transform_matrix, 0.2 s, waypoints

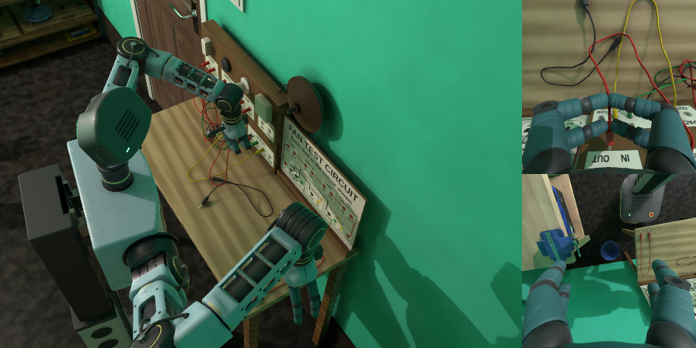R 315 -354 437, 0 0 -100, 0 100 0, 112, tips 19 -66 131, 19 66 131, -19 66 131, -19 -66 131. L 442 294 151, 9 0 -100, -9 100 -1, 0, tips 19 5 110, 19 -8 109, -19 -9 109, -19 9 109. Base. Camera 52 -763 1382, 26 58 -77, 92 -39 2
right matrix: -1.000 0.000 -0.002 0.315 0.000 1.000 0.002 -0.354 0.002 0.002 -1.000 0.437; gripper: 0.112; thumb: 0.019 -0.066 0.131; index: 0.019 0.066 0.131; middle: -0.019 0.066 0.131; ring: -0.019 -0.066 0.131
left matrix: -0.992 -0.085 0.089 0.442 -0.085 0.996 0.000 0.294 -0.089 -0.008 -0.996 0.151; gripper: 0.000; thumb: 0.019 0.005 0.110; index: 0.019 -0.008 0.109; middle: -0.019 -0.009 0.109; ring: -0.019 0.009 0.109
base: 0.000 0.000 0.000

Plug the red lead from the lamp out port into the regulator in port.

right matrix: -1.000 0.000 -0.002 0.315 0.000 1.000 0.003 -0.354 0.002 0.003 -1.000 0.436
left matrix: -0.982 -0.158 0.101 0.456 -0.157 0.987 0.017 0.318 -0.102 0.001 -0.995 0.163; thumb: 0.019 0.002 0.107; index: 0.019 -0.003 0.107; middle: -0.019 -0.005 0.106; ring: -0.019 0.005 0.106
